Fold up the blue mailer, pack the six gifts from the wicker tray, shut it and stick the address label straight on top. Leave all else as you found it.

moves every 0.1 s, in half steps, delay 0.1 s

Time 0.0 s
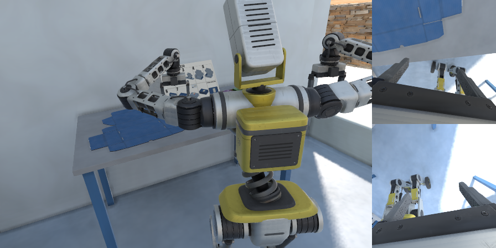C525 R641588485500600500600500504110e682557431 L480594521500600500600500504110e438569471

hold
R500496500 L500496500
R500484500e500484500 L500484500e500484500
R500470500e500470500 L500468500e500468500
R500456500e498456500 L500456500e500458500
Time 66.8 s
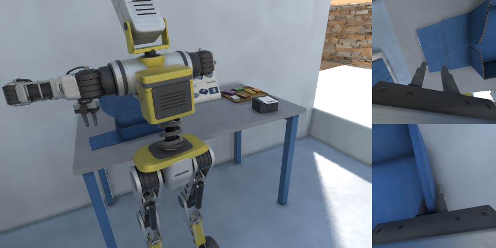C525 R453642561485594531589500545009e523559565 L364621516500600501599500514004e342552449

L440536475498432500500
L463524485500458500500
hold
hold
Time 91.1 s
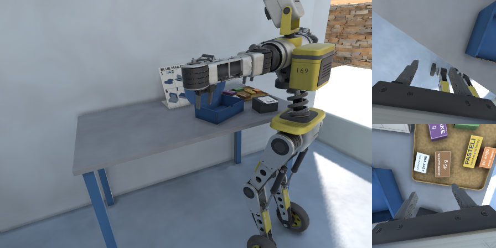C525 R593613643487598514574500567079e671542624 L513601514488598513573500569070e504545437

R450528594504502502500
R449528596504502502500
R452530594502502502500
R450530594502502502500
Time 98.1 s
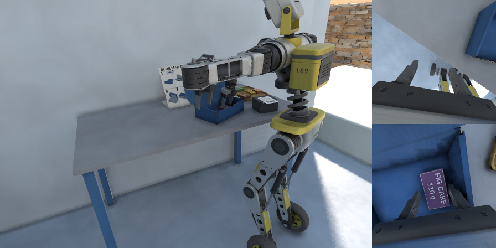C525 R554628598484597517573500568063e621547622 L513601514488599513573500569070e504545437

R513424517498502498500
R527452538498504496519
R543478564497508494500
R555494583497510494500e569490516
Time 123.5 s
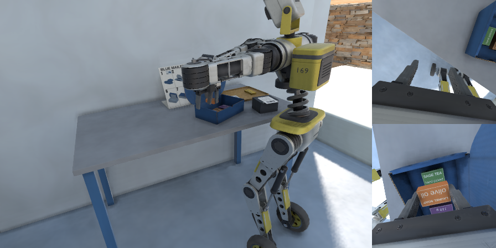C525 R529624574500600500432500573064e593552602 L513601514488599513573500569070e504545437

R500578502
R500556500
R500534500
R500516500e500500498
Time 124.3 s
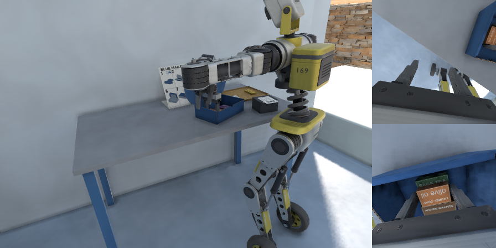C525 R529637574500600500431500573072e592559600 L513601514488599513573500569070e504545437

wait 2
R500456500
R502414502500502500496
R509400511500508500500
R522412522500516498496
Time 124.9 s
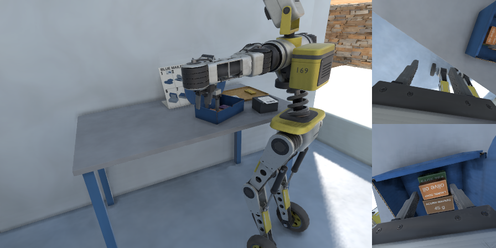C525 R530623575500600500433500575068e594552604 L513601514488599513573500569070e504545437

R546444548500532498500e548458548
R570476572500548498500e567474560
R581494583502554498500e585484564
R583498586504552500500e589488556
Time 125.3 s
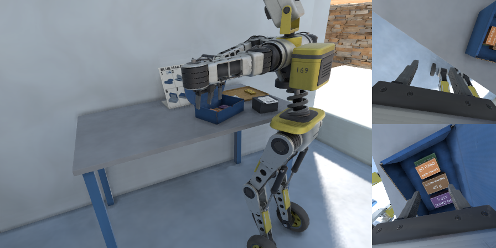C525 R541615586501600501455500589064e607545616 L513601514488599513573500569070e504545437

R583502586504550502500e590488548
R583504586504548502500
R581506583504548502500
R579508585506548503500
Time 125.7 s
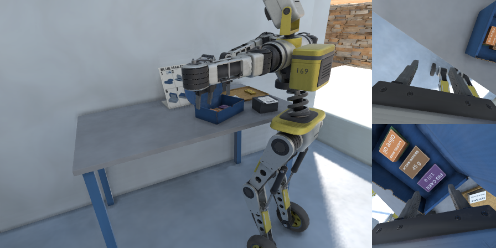C525 R559615605499600504491496600064e628544625 L513601514488599513573500569070e504545437

R577512587504548502500
R575514589500548502500e587504512
R573516589496548502500e578502505
R570518590494550499500
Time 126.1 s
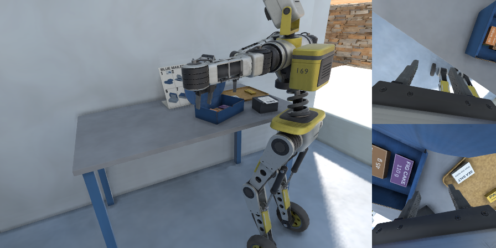C525 R575618624499600505527495596064e647544627 L513601514488598513573500569070e504545437

R570518590494552497500
R566516592492552495500
R564516594492554495500
R564514594492556495500e520502498
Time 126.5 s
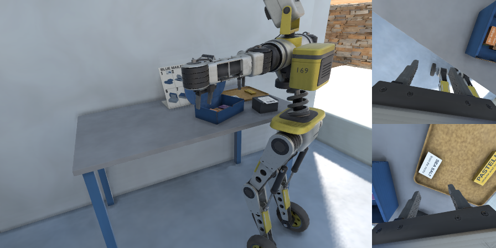C525 R592622646502600498566500575064e657547627 L513601514488599513573500569070e504545437

R564512596496556498500
R564508596500554498500
R568508594506554501500
R567506588510550503500
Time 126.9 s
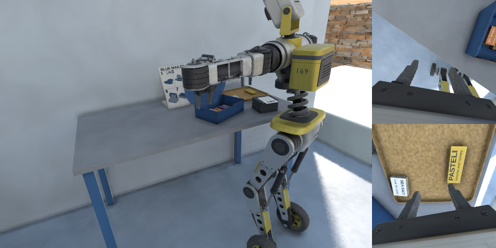C525 R604624664502600496589500546064e660549626 L513601514488599513573500569070e504545437

R541502554508530503500
R514500519
hold
hold
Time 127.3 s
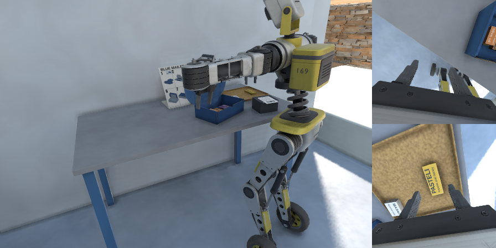C525 R612625674500600500596500529064e662549626 L513601514488599513573500569070e504545437

R498500500500500500500
hold
R498516500500498500495
R498546500500492500500
R498562500500492500500e484520499
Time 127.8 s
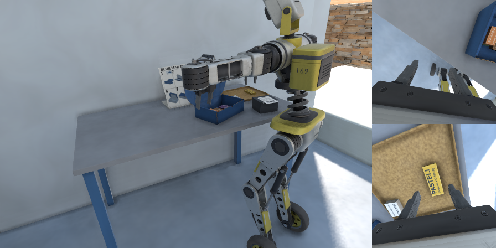C525 R612627674500600500595500530059e660551626 L513601514488599513573500569070e504545437

R498558500500494500500e480518500
R500548500
R500542500
R500532500
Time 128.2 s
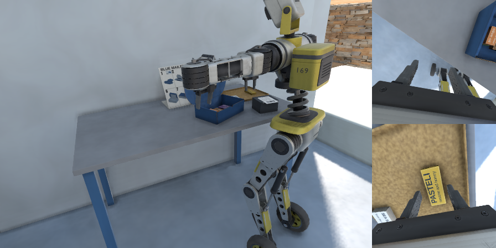C525 R611639674500600499594500534059e656556626 L513601514488599513573500569070e504545437

hold
hold
hold
R500500500500500500467
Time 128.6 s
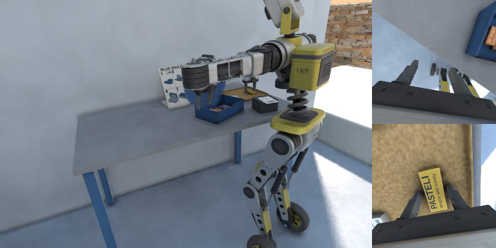C525 R611642674500600500594500534059e656557626 L513601514488599513573500569070e504545437

hold
hold
hold
hold
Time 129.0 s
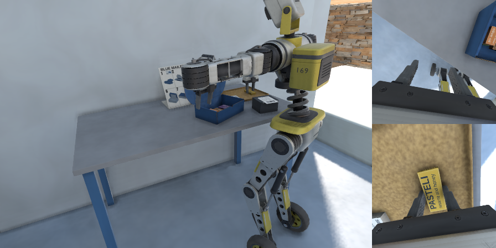C525 R611642674500600500594500534039e656557626 L513601514488599513573500569070e504545437

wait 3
R500462500
R498424498
R489408483498498498500
R479420460495496494500
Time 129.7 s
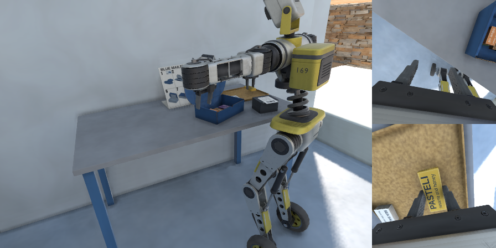C525 R610627671501600499594499535039e660551626 L514601514488599513573500569070e504545437

R462444432491494491500e496468504
R446468407489490489500
R437480396491488489500
R435484396495486492500
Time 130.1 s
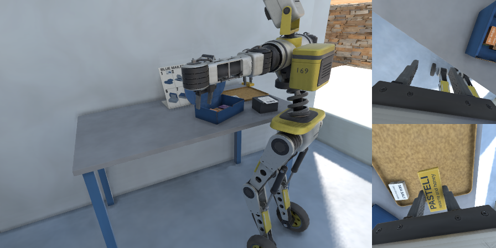C525 R600621654508599494591495541039e657546627 L513601514488599512572500569070e504545437

R437486398497484494500
R437484398497482494500e453490504
R437480398496478496500e444486501
R434480400498478498500e440488499
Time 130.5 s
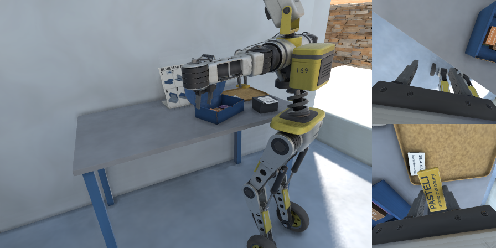C525 R584616630514599493583492555039e648544627 L513601514488599512573500569070e504545437

R430484402498480502500e438494497
R424486405499482506500e432496492
R420492409501484510500e427496488
R413498412503488514500
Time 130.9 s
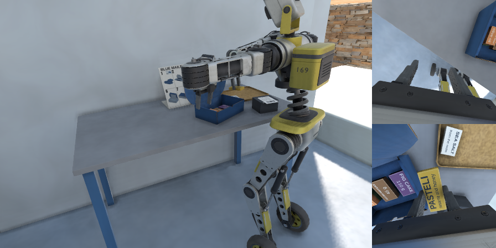C525 R570614612511599496576494564039e633543626 L513602514488599512573500569070e504545437

R409504418505492516500
R416510428506494519500
R448508457505496512500
R481502484
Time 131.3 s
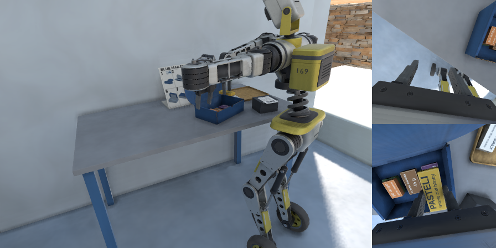C525 R553616597501600500573499568039e619545622 L513601514488599513573500569070e504545437

R498500500
hold
hold
hold
R502538502
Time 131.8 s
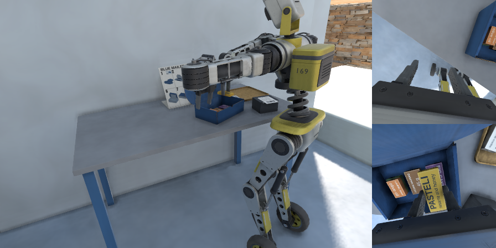C525 R553616597500600500573500568039e619545622 L513601514488599513573500569070e504545437

R504576502e496532498
R504590502e492540495 Le498492500
R502578500e495540494
R500558500e495530494
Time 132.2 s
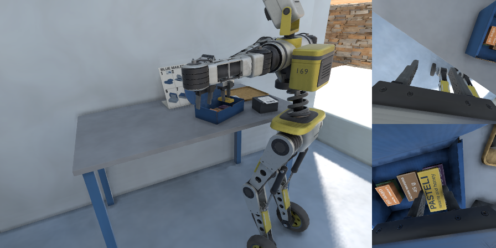C525 R554633597501600500573500568039e617553620 L513601514488598513573500569070e504544437

R500534500
R500514500
R500506498500498502515
R498500498500498502508
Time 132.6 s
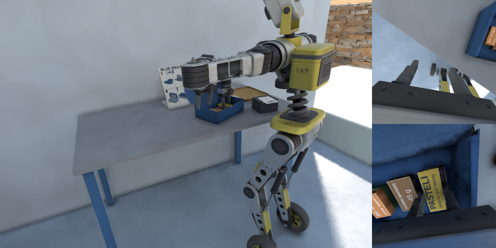C525 R554637597500600500573500568054e617556620 L513601514488599513573500569070e504544437

R498498498500500500500
hold
R498500500
hold
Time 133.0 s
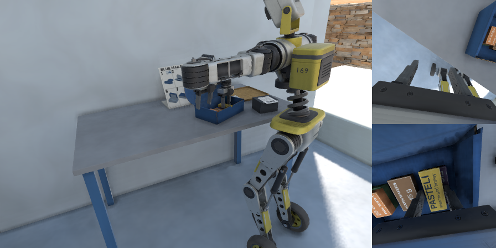C525 R553637597500600500573500568047e617556620 L513601514488599513573500569070e504544437

hold
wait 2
R500456500
R500414500500500500514
R502400504500498500500
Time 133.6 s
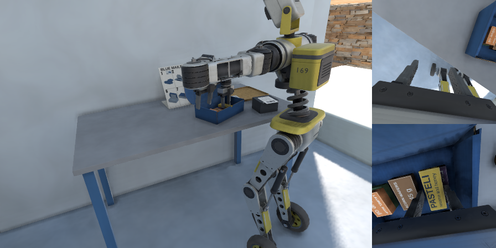C525 R553631597500600500573500568047e618551621 L513601514488599512573500569070e504544437

R507412509498494502528e521452512
R512442525495486508500e539468517
R520472544495474514500e563490519
R534490567498458526500e596502526
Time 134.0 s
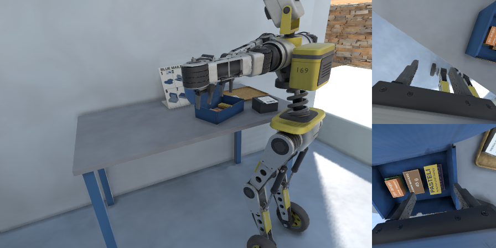C525 R556615602494600497565506576087e627545624 L513601514488599513573500569070e504544437

R545498584503444534500
R548512593515438533500
R548526593524436526500
R548530597526436504500
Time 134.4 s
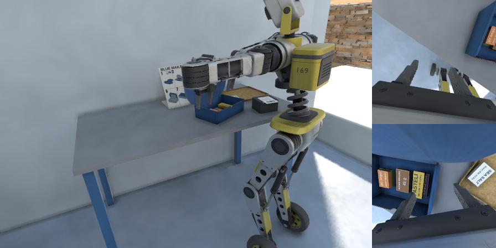C525 R565616619474597498530510595087e651548627 L514601514488599513573500569070e504544437

R549528603522436480500
R547532600513438461500
R540532590504446454500e434498500
R523520554501468470500
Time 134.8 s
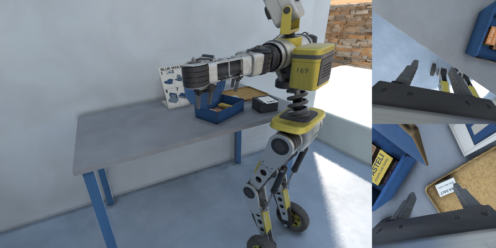C525 R575623640491600500484498599087e646548627 L513601514488598513572500569070e504544437

R506504519501488488500
hold
hold
R498532498502500500496
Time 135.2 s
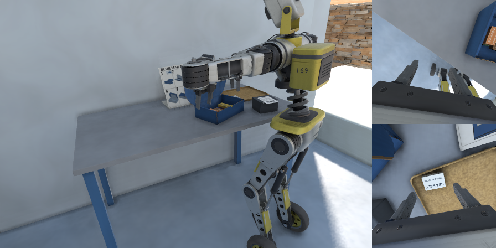C525 R577625645500600500474500597087e643548627 L514601514488598513573500569070e504544437

R496560498502500500495
R498564498
R498552500
R500546500
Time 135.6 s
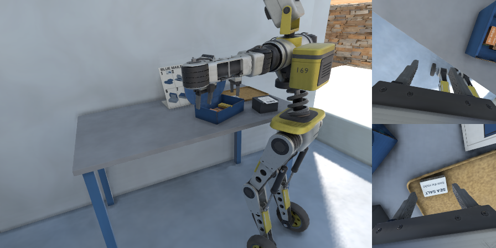C525 R577635644500600500474500597082e641554627 L513601514488599513573500569070e504544437

R500540500
R500524500
hold
R500500500
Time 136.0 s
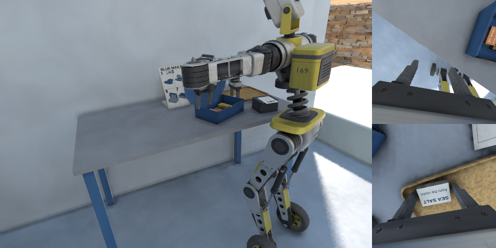C525 R576642644500600501474500597082e639557626 L513601514488599513573500569070e504544437

R500500500500500502468
hold
R500500500500500500500
hold
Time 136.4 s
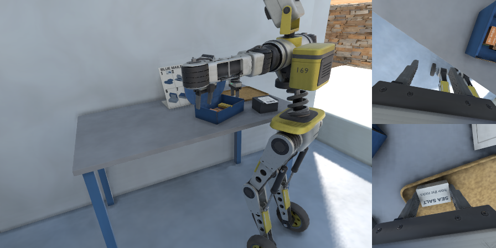C525 R576642644500600501475499597064e640557626 L513601514488599513573500569070e504544437

hold
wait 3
R500464500e506476505
R500428498e515458507
R505408490498498500500e530454507
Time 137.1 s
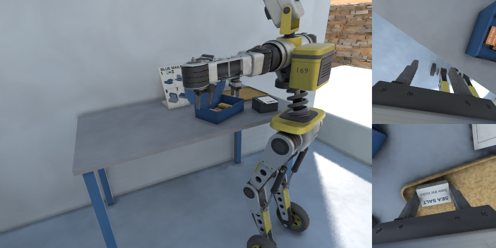C525 R576635644500600501475499597064e641553627 L513601514488599512573500569070e504544437

R510412473496494502500e536460505
R513426443494488503500e542464504
R514446413492482505500
R497462395494478505500
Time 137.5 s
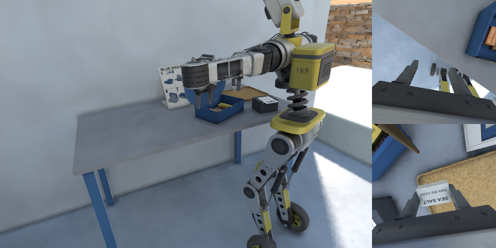C525 R579620635497600498468501595064e650545627 L514601514488599512573500569070e504545437

R473470395500478504500
R448480401506480503500
R431486412510478501500e418486495
R418490425512474497500e395486487
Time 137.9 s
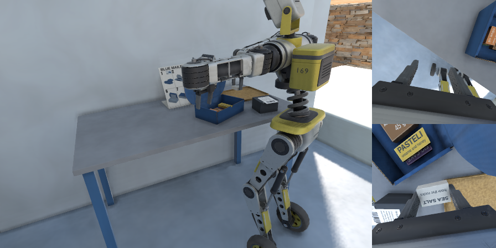C525 R571614614495600499454499589064e640543627 L513601514488599512573500569070e504544437

R412490432515470493500e384490476
R414496428507472493500e387496466
R418502423499476494500e395504459
R423512419492484497500e407518456
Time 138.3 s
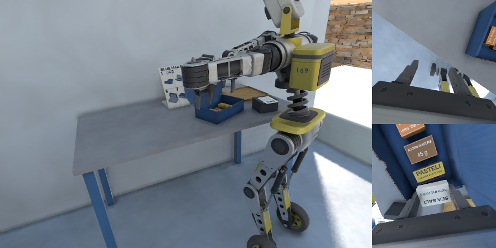C525 R551613596500600504435497576064e616542620 L513601514488599512573500569070e504544437

R428518424492492501500e423522457
R456512452
R485504485498500502500
hold
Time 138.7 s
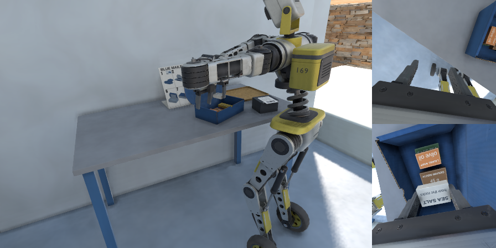C525 R541616585500600501432499573064e605545614 L513601514488598513573500569070e504544437

hold
R500500500
hold
R500520500
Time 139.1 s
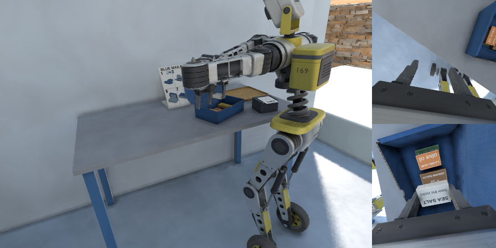C525 R541616585499600500432499573064e605545614 L513601514488599513573500569070e504544437

R502558500
R502582500500498498500
R500584500
R500568500
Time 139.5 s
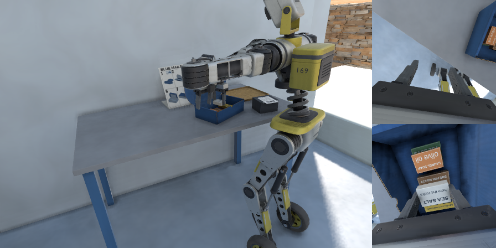C525 R541631586501600500431500573064e604554612 L513601514488599512573500569070e504544437

R500544500500500502500e495518494
R500524502
R500508500
R502502500500500500514
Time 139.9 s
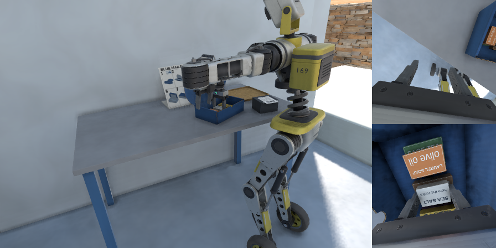C525 R541637586499600500432499573064e603557612 L514601514488599513573500569070e504544437

R502502500500500498508
hold
hold
hold
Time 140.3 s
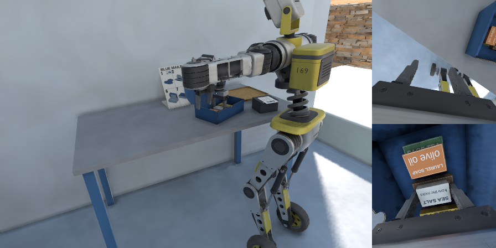C525 R541637586500600500432500573072e603557611 L513601514488599513573500569070e504544437

hold
R498454500
R500412500500500500485
R504400502498502500500
R514414503498508498463
